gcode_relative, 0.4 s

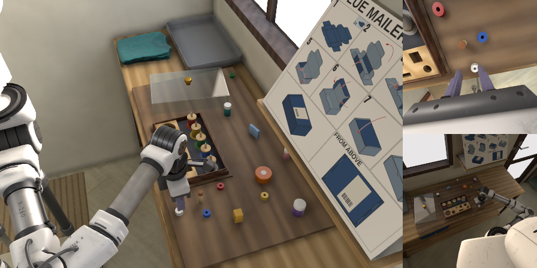R 605 -13 57, 2 1 -100, 32 -95 0, 36. Base. Camera 700 -580 877, -3 70 -71, 100 2 -3

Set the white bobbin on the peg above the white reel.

G91 G1 X-1.7 Y-12.2 Z-7.3 A-0.2 B0.6 C0.0 S36.3
